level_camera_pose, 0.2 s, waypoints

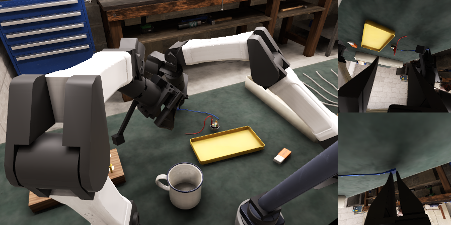R 9 541 747, 8 83 55, -99 0 15, 8. L -33 429 524, 56 73 38, -56 -1 83, 59. Camera 1365, -3 61 80, 100 4 0
R502635437508583555401500515008 L492607381556573538444499583059

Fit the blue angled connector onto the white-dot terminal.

R504637437508583555401503510000
